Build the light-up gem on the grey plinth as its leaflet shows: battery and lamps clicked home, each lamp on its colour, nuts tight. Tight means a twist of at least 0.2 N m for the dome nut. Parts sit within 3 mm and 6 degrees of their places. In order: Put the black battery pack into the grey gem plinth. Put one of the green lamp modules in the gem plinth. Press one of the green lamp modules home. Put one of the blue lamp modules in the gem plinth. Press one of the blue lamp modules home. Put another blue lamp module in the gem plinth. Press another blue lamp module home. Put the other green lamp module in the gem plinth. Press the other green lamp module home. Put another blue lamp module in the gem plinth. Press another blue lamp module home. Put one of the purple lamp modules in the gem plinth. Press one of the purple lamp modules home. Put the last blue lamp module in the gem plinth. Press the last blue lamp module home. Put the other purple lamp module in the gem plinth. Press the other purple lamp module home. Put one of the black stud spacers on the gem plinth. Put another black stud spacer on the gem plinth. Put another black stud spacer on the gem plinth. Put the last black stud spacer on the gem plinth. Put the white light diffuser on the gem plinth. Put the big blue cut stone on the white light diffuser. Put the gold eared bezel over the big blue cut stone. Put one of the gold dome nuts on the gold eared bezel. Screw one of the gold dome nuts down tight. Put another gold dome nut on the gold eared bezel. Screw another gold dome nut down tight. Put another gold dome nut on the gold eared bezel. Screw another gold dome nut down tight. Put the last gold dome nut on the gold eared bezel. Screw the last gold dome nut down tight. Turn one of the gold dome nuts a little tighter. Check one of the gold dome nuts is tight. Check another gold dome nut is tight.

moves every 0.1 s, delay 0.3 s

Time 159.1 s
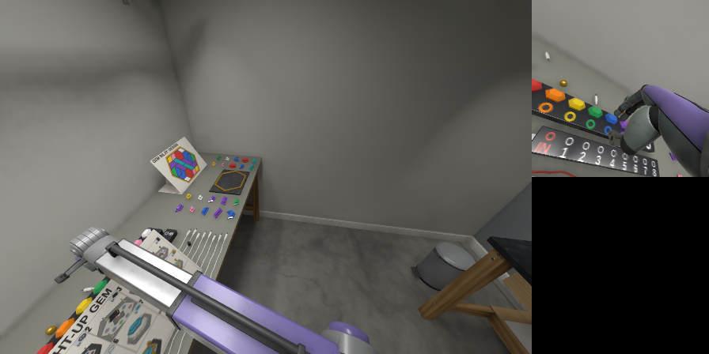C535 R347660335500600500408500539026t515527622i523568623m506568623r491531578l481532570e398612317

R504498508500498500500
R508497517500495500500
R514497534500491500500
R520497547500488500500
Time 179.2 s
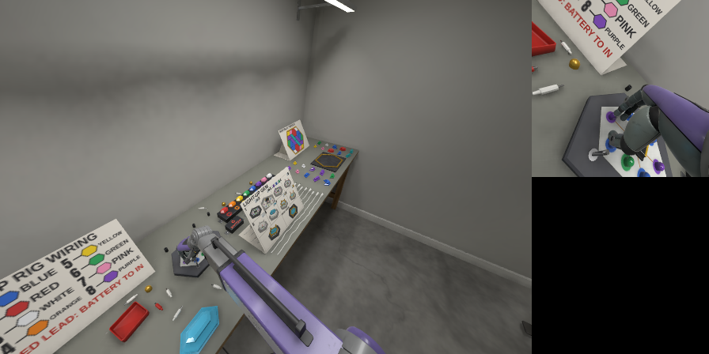C535 R408697368499600500407499536026t515526622i523567623m506569623r492531578l482532570e453643344

hold
R501499500i501504501
Ri500502500
hold
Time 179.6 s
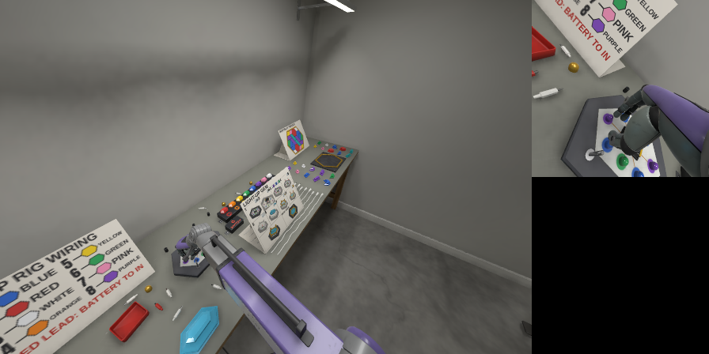C535 R408693368500600500407500536026t515526622i523566623m506569623r492531578l482532570e453640344

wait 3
R497495500500499500500
R491491501500498500500
R477489504500495500500
R463490507500492500500
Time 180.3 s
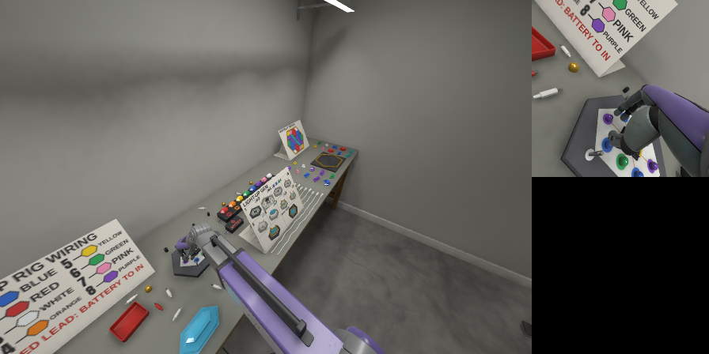C535 R408693368500600500407500536027t515526622i524569623m506569623r492531578l482532570e453640344

R453493510500489501500
R449496513500488501500
R451500519500487501500
R454504524500487501500
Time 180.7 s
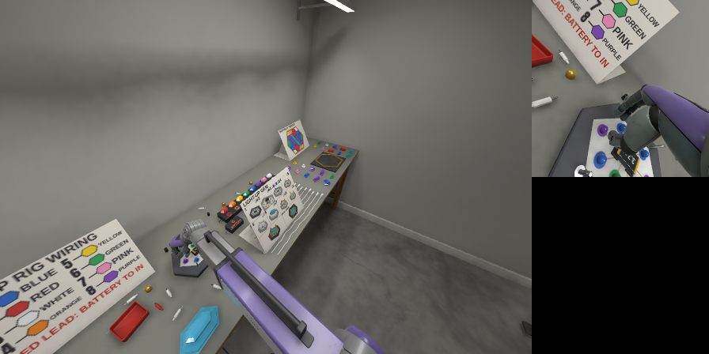C535 R400690369501600500405501530027t515526622i524569623m506569623r492531578l482532570e445637347

R460510528500487501500
R467515528500488501500
R478517522500492501500
R489515512501496501500
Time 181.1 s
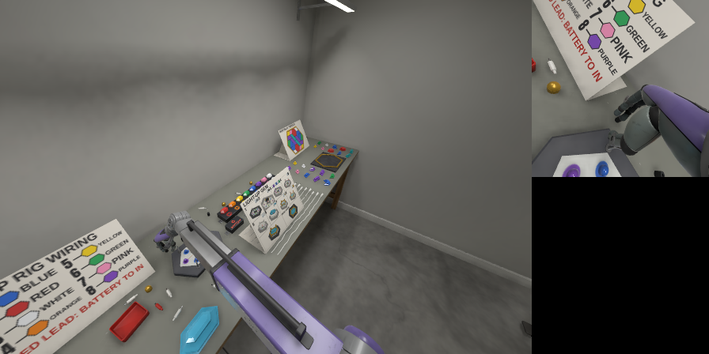C535 R381690376501600500401501513027t515526622i524569623m506569623r492531578l482532570e427637359

R497508504
hold
R502499499500500500500
hold
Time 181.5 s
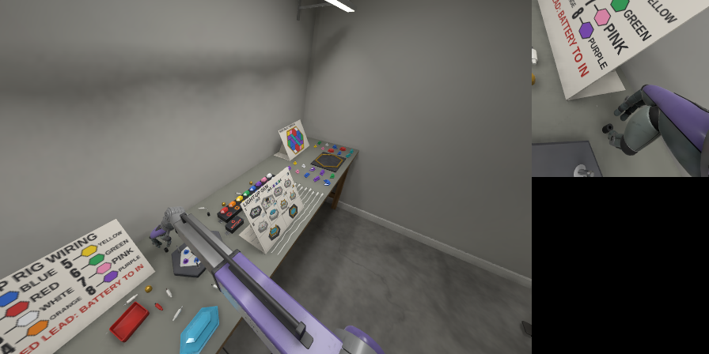C535 R371696384500600500400500501027t515526622i524569623m506569623r492531578l482532570e417643371

R501499500
hold
hold
hold
hold
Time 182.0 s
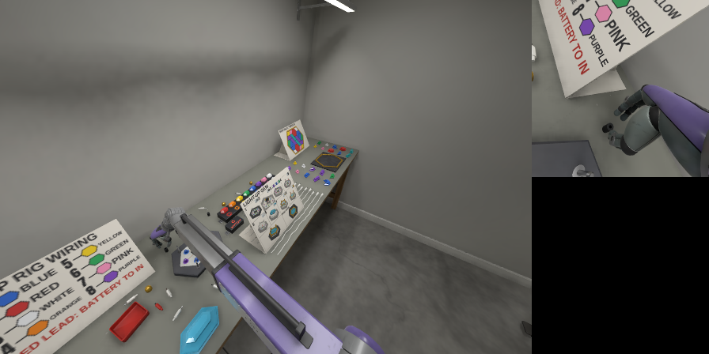C535 R370697384500600500400500501027t515526622i524569623m506569623r492531578l482532570e417644371

R502503499
R502509499500500501500
R501515499
R501517500
R501514500
R501510500
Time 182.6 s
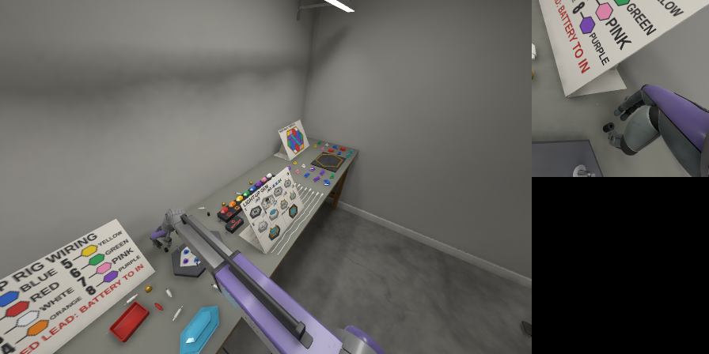C535 R370699384500600500400500501027t515526622i524569623m506569623r492531578l482532570e417645371

R501505499
hold
hold
hold
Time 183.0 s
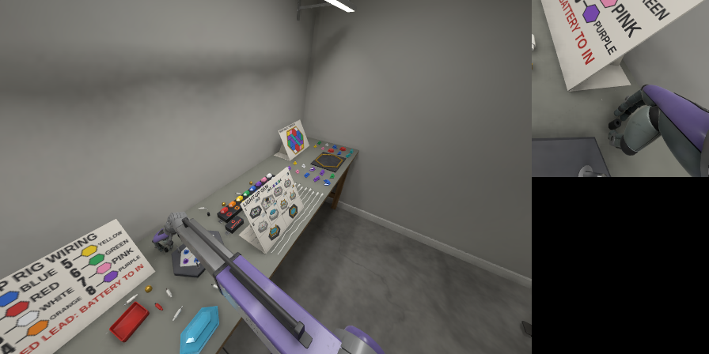C535 R370705385500600500400500501027t515526622i524569623m506569623r492531578l482532570e417650371

Rt500503500i500498500m500496500
Rt500507500i500494500m500493500
Rt500510500i500491499m500493500
Rt500504500i500496500m500495500
Rt500503500i500497500m500495500
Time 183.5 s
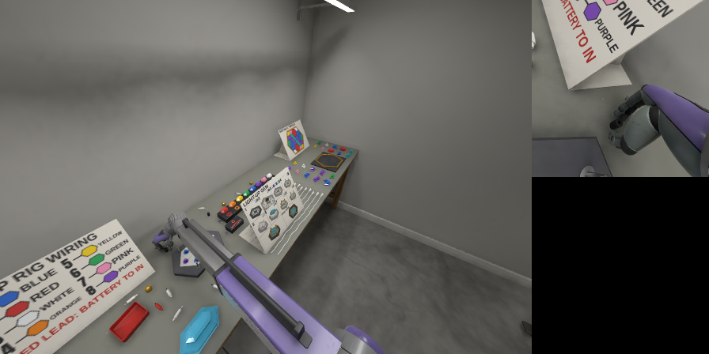C535 R370706384500600500400500501024t515528622i524568623m506567623r492531578l482532570e417651371

Rt500503500i500498500
Rt500503500i500497499
Rt500502499i499500500m500498499l501500500
Rt500505498i499499500m500496498r500499496l501499497
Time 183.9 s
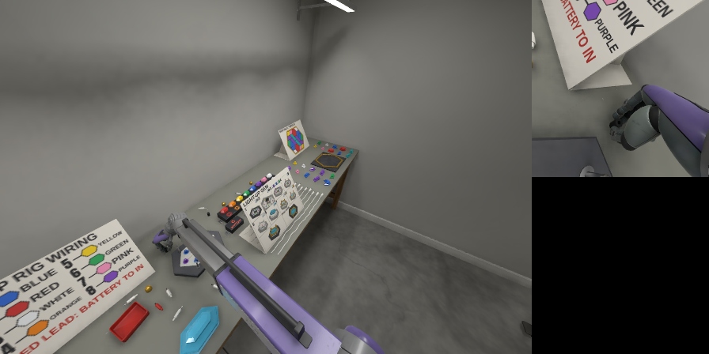C535 R370706384500600500400500501011t515534622i524561623m506560623r492531578l482532570e417651371

Rt500506497l502499496
R501496499t500507497i500497499r500499496
R502489499t500508497i500496499m499495498r500499496l502499496
R507478494500502500500t500507498m499494498r500499496l501499496
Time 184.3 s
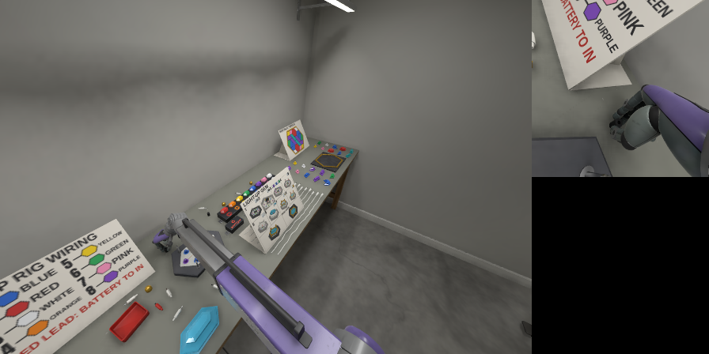C535 R370705384500600500400500501009t515535622i523560622m507559623r492531576l482532569e417651371

R516467484500504500500r500499496
R527463475500507500500r500499496l501500496
R538465470500510500500t500508497r500499496
R547471471500511500500t501509497i499496499r500499496l501500497
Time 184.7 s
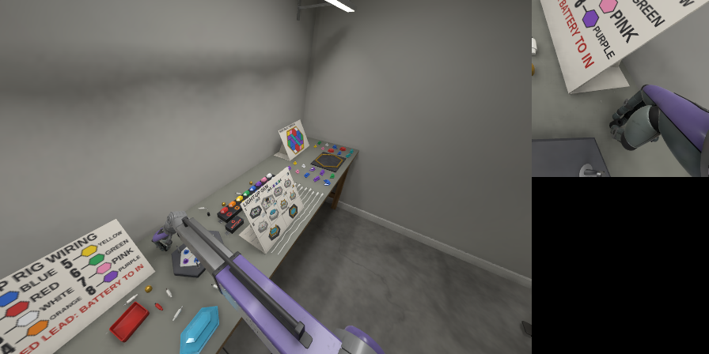C535 R371702384500600500400500502008t515536621i524559622m506558623r492530573l483531564e418648370

R554477474500511500500t501510496m500494497r500499496l500500497
R557482477499510500500r500500496
R559484479499510500500
R559486480499510499500
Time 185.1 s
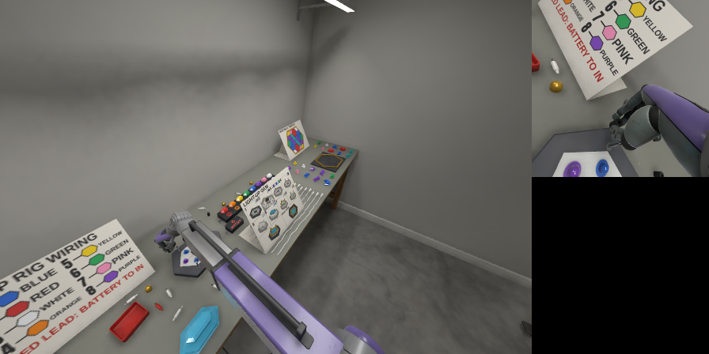C535 R384689374499600501401499514007t515536621i524559622m506558623r492529568l484530560e431637357

R558488480500510499500t500509497i499495499r499500497l501501499
R548495484500508499500
R533504489500505499500
R518508494
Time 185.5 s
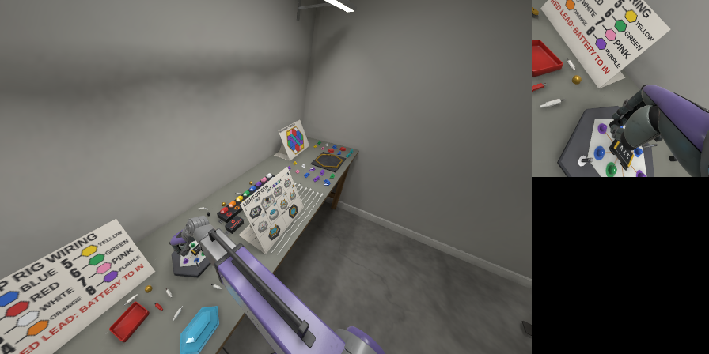C535 R408683365499600500404499529007t516537621i523559622m506558623r492528565l483530557e452631344

Rt499508497i500497499m500495498l500500501
R503501500t499507498i500498500m500496499r500501499
hold
R501499500500501500500
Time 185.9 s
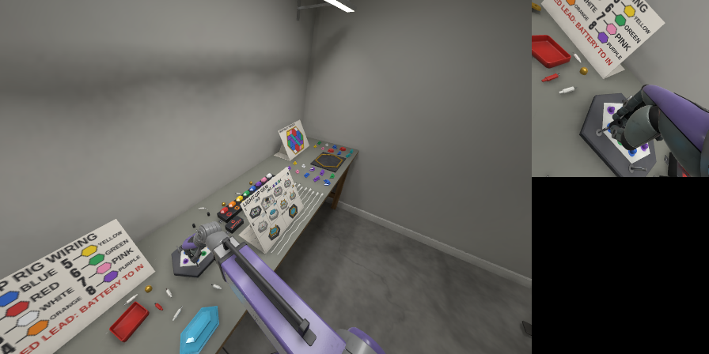C535 R420684361500600500406499534007t515536621i523559622m506558623r492528564l483531556e464632337

Rm500495498l501500501
hold
Rt500505498i499499500l501500502
Rm500496498r499500500l501500503
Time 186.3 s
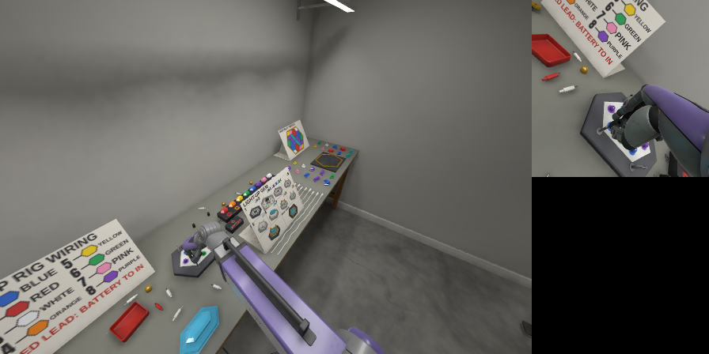C535 R420684361500600500406500535007t515536622i524559622m506558623r492529564l483531557e465632337

Rr499500501
Rt501507498
Ri500498500m500495498r500500499l501500501
Rt501508498r500500498l501500500
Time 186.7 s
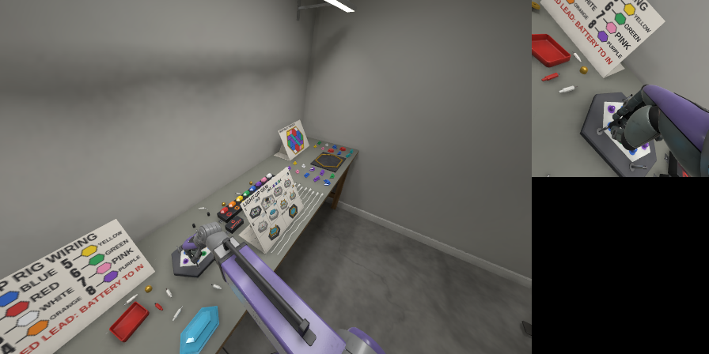C535 R420684361500600500406500535008t515535621i523559622m506558623r492529565l483531558e465632336

Rr500500497
Rl501500499
R501502500
R500506500
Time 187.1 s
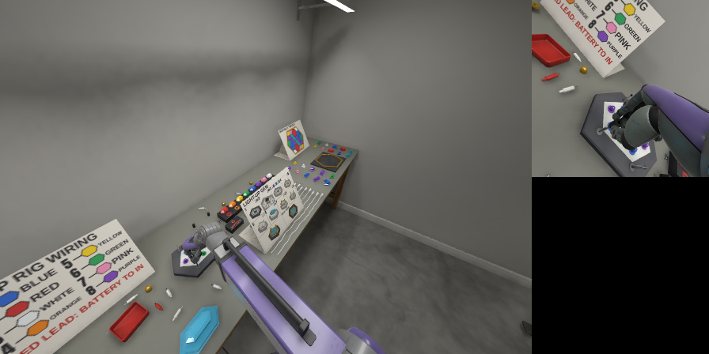C535 R420684361500600500406500535008t515536622i523559622m507558623r492529566l483531558e465632336

R499508500t500506498l501500501
R499508500
R500507500m499496498r500501500l501500502
R501506500t500505498
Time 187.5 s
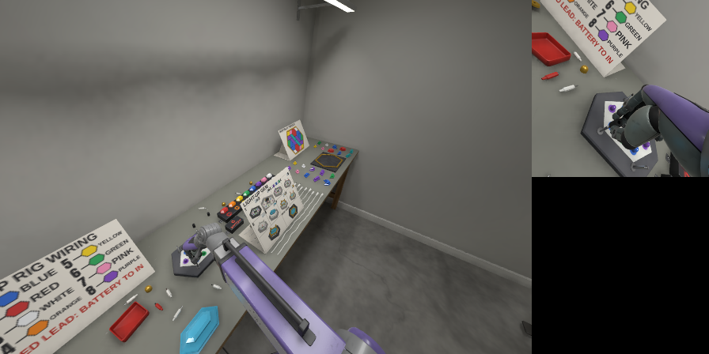C535 R420685361500600500406500535008t515536622i524559622m507558623r492529564l483531557e465633336

R501504500i500499500l501500503
hold
Rt500507497i499498499m500496498l501500501
Rm500495498r499500498
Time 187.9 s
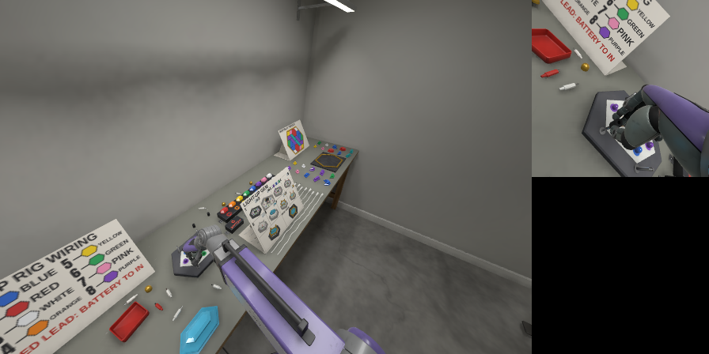C535 R419688361500600500406500535008t515536622i524559622m506558623r492529565l483531558e464635337

Rt500508497i499496499m500494498l500500499
Rt500508498r499499497
hold
hold
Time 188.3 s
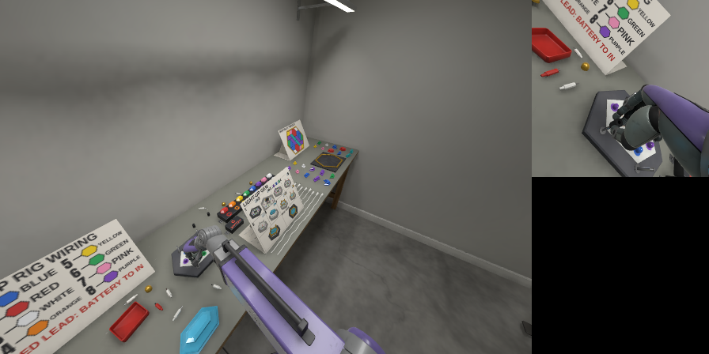C535 R419689361500600500406500535008t515536621i523559622m506558623r492530566l483531559e464636337

hold
R501505499
R501512499
R501520500
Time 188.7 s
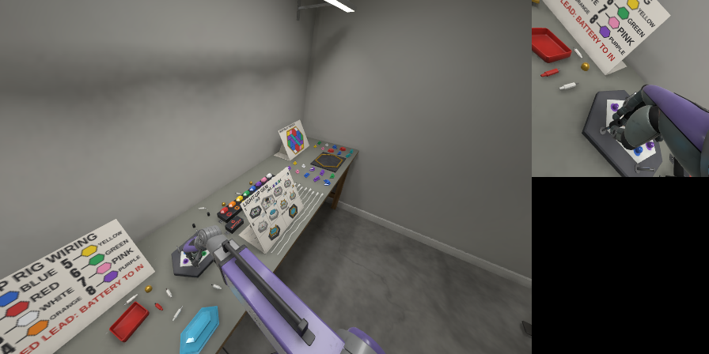C535 R419689361500600500406500535007t515536622i523559622m506558623r492529564l482530557e464636337

R501523500
R501520500
R501514499
R501506500
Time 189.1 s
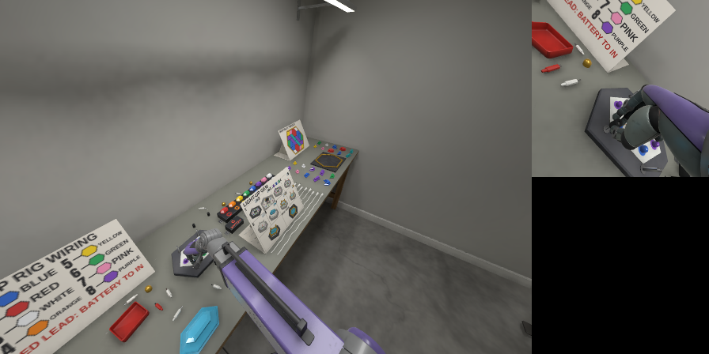C535 R419694361500600500406500535007t515536622i523559622m506558623r492529564l482530557e464639337

hold
hold
hold
Rt500504499i500499500m500497499r500500499l501500500
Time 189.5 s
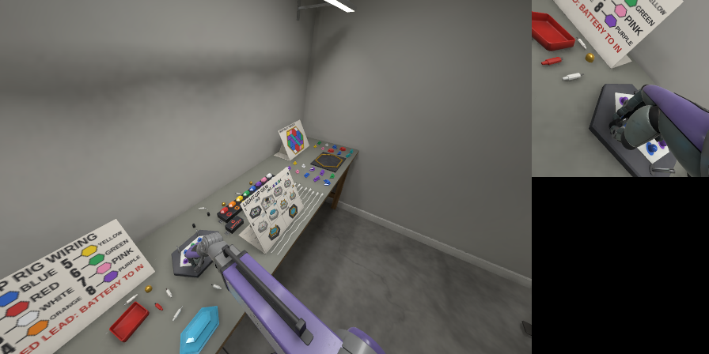C535 R419699361500600500406500535007t515536622i523559622m506557623r492529564l482530557e464644337

R501500500500501500500t499500500i499500500m500501500r500500499l500500499
Rt500499500i500501500r499500500l500500501
R501499500500500500500m500501500r499500500l500500501
R501492500500499500500t500499500i500501500m500501500r500500501
R501484501t500499500i500502500m500501500r501500500
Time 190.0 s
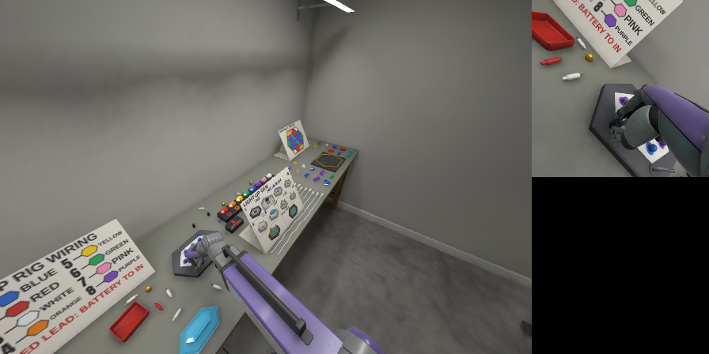C535 R419699361500600500407500536009t515535622i523559622m506558623r492529564l482530556e464644337

R498471506t500495500i500506500m500506500
R493464514500502500500t500492500i500510500m500510500r500500503l500501504
R484470528500505500500i500508500r499501510l500501506
R478483540499507501500t500496500l500501510
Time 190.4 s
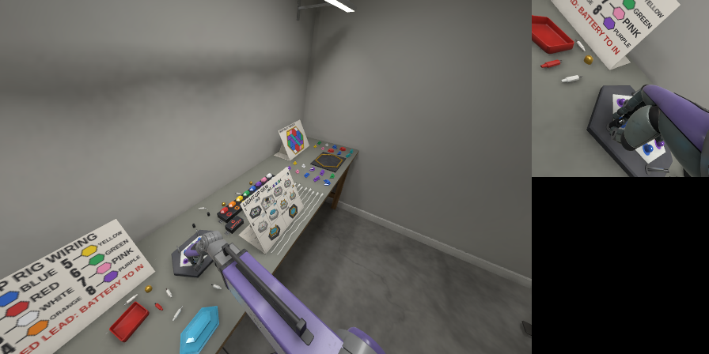C535 R419696361500600500406500535012t515533622i523561623m506560623r492529565l482530557e464642337

R474493548500508501500i500500501l501501507
R473497549500508500500r500502505l500501506
R473499549501508500500i500499500r500501503l500501502
R473501550501509500500r500501502l500501502
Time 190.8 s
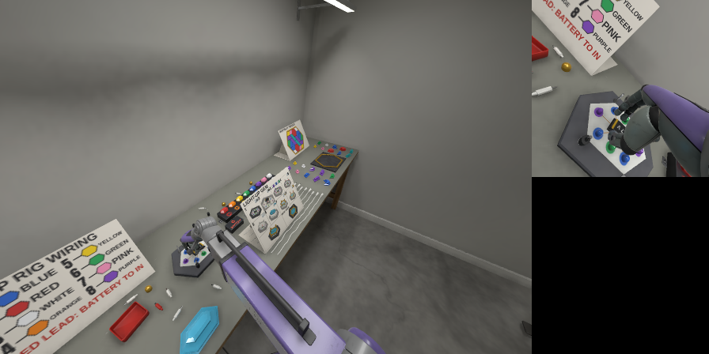C535 R412686373500600499409500541028t515526622i523570623m506569623r491529574l482531565e458634345

R475502551501509501500l500501503
R477504551500509501500
R481507552501508501500l500500501
R484511552501508500500l500500501
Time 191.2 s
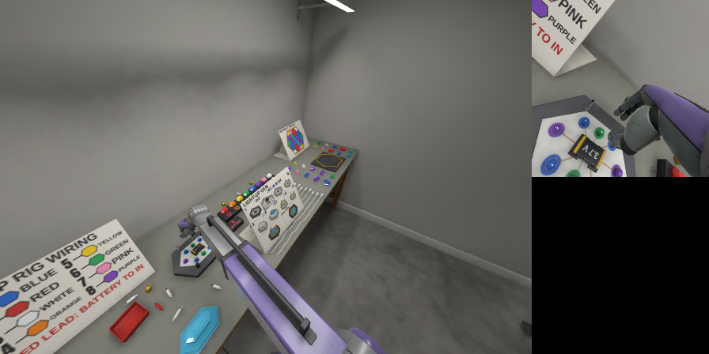C535 R402686392500600499414501551028t515526622i523569623m506569623r491531577l482532569e446634361

R488516550501508500500
R492519544501507501500
R496519531501505501500
R499516517l501500500
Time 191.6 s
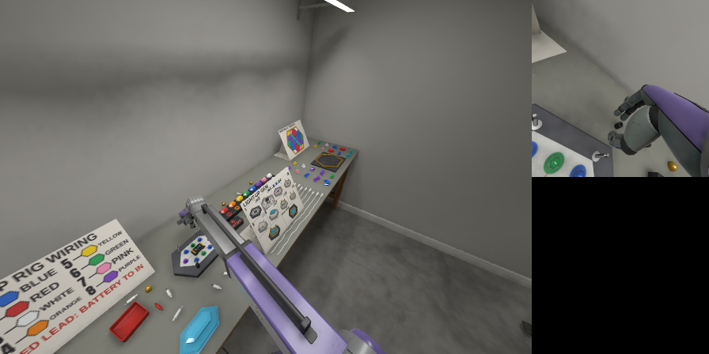C535 R394690412500600499420501560028t515526622i523569623m506569623r491531578l481532570e436636378

R501510505
hold
hold
hold
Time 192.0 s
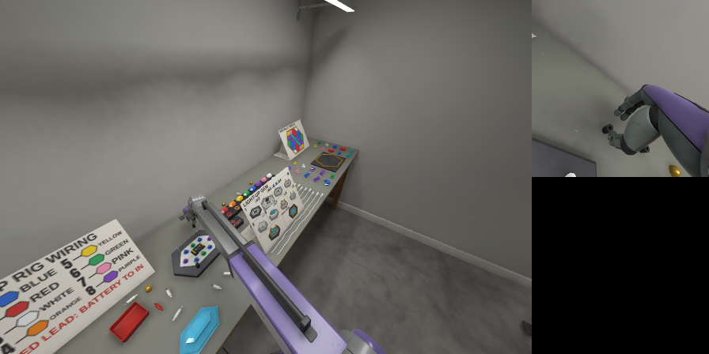C535 R392697423500600499424500564028t515526622i523569623m506569623r491531578l482532570e432643389

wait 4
R501503500
R501509500
R501515500
R501517499
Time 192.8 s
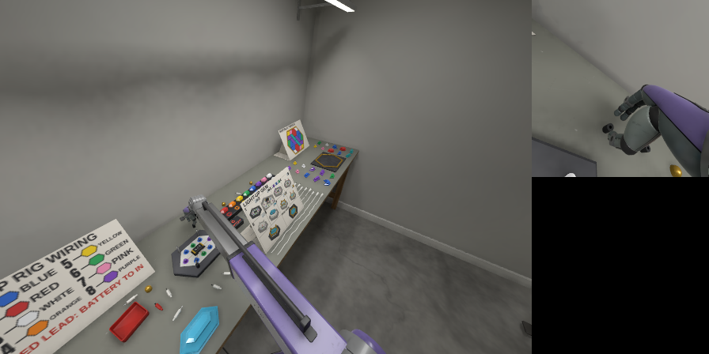C535 R392697423500600500424500564028t515526622i523569623m506569623r491531578l482532570e432644389

R501514499
R501510499
R502505499
hold
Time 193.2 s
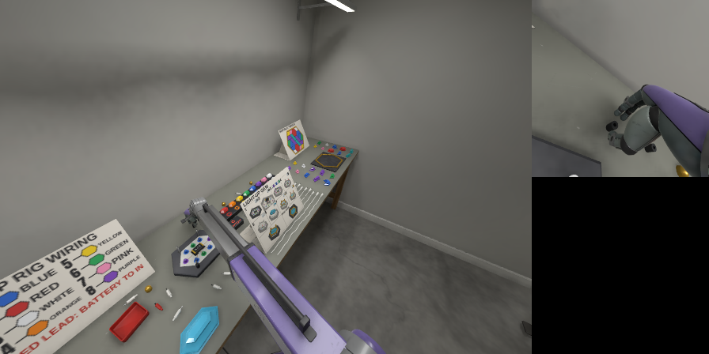C535 R392703423500600500424500564028t515526622i523569623m506569623r491531578l482532570e432648389

hold
hold
Rt500503500i501498500m500497500
Rt500506500i501494500m500494500
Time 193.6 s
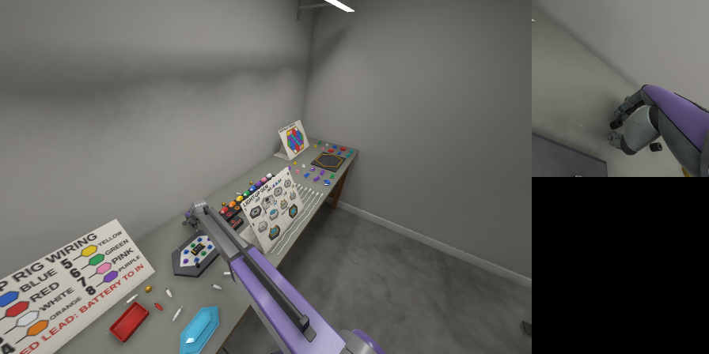C535 R392706423500600500424500564028t515526622i523569623m506569623r491531578l482532570e432651389

Rt500509500i500491500m500494500
Rt500505500i500494500m500494500
Rt500505500i500495499m500494500
Rt500501499i500499500m500498499
Rt501506497i499497499m500497498r500500498l501500499
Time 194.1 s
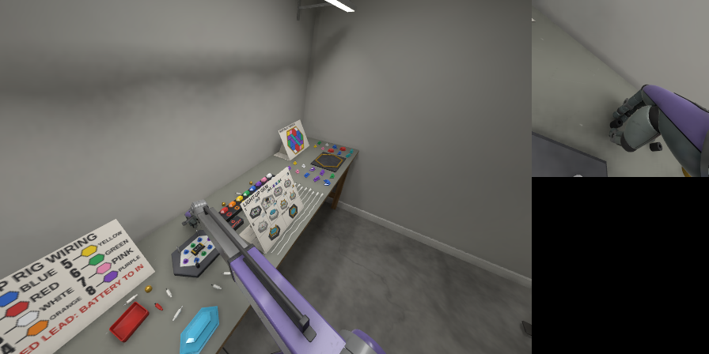C535 R392706423500600500424500564016t515532622i524562623m506564623r491531578l482532570e432651389

Rt500500499i500499500m500498500r499500500l500500501
Rt500502500i500501500m500498500
Rt500506499i499498500m500496499r500499497l501500499
Rt501510497i499497499m500495498r501499496l502499496
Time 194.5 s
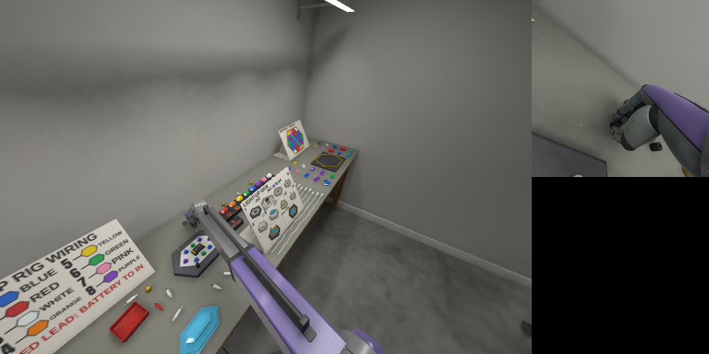C535 R392706423500600500424500564009t515535621i524560622m506560622r491531577l482532570e432651389

Rt500505498i500498499m500497498r501499496
Rt500506498m500496498r500499496l502499496
R501494499r500499496l502499496
R503487498i499498500r500499496
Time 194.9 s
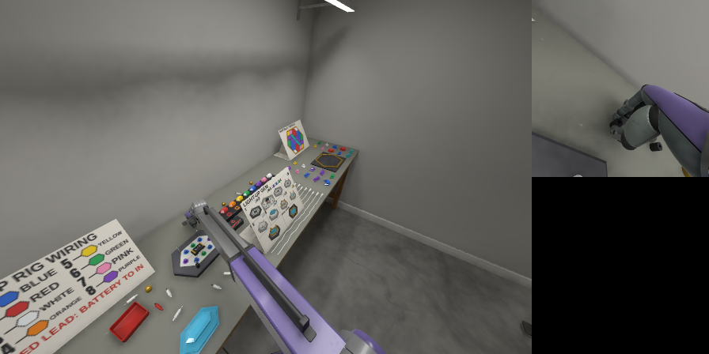C535 R392706423500600500424500564008t515536621i523560622m506559623r492530576l482531568e432651389

R510477493500501500500r500499496l501500496
R520470486r500499496
R530467478
R537470473r500499496l500500498
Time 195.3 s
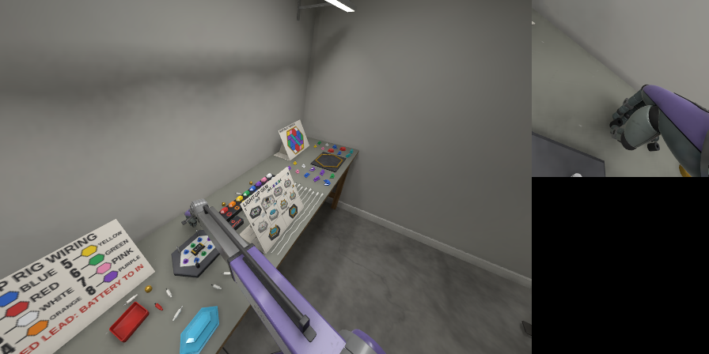C535 R393704423500600500424500564008t515536621i524560622m507559622r492529572l484530563e433650389

R540474470t500508497i500497499m499495498r500499496l500500498
R541476468t501509497i500496499r500500496l500500498
R541480465500500499500m500494498l500501498
R540482464i499496499r500500497
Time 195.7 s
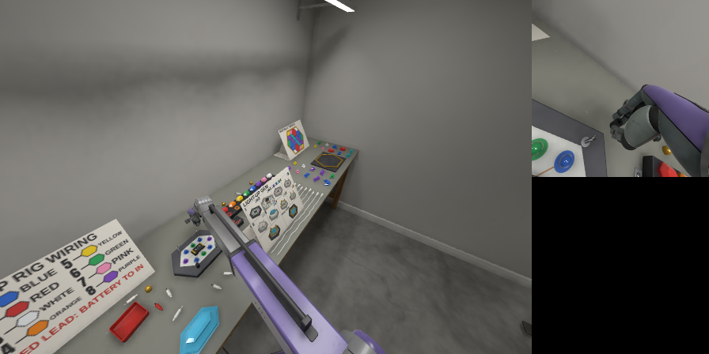C535 R402693416499600500424500565008t515536621i523560622m507559622r492528569l483530560e442640381

R539485462t500509497i499495499r500501497
R539487461
R538491461
R535495465
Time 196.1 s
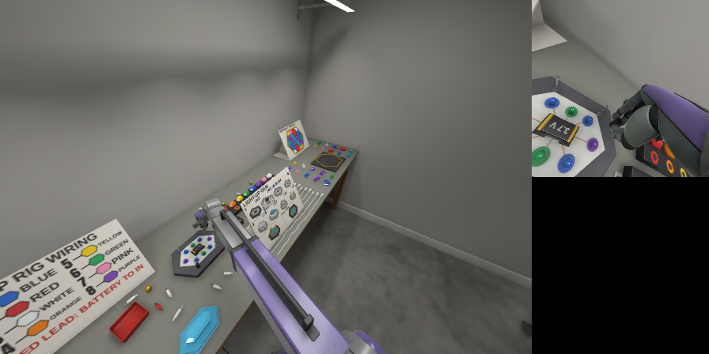C535 R419684402500600501424499565007t516537621i524560622m507558622r492528565l483531557e456633368

R526502474
R515507485
R506507494
R503503498t500506498i499499500m499496499
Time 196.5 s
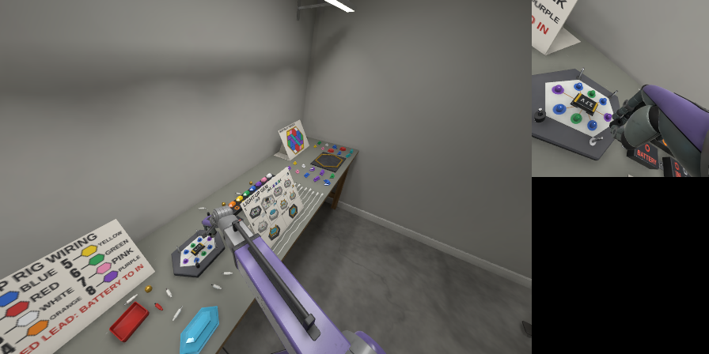C535 R433681388500600501424499565007t515537621i524559622m507558623r492529564l483531556e470630353

Rl501500501
hold
Ri500497499m500496498
hold
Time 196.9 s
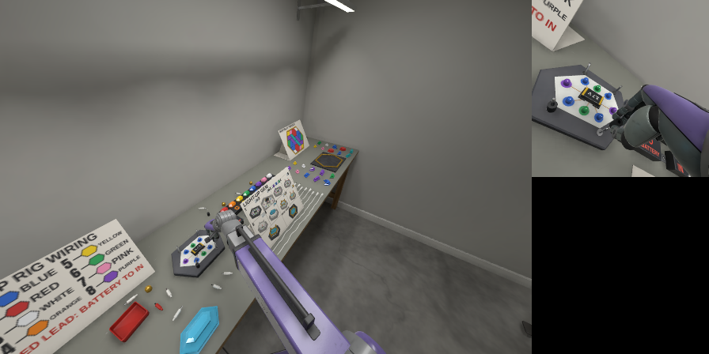C535 R435684385500600500424500565007t515536621i524559622m506558623r492529564l483531556e473632349

hold
hold
hold
R501504500
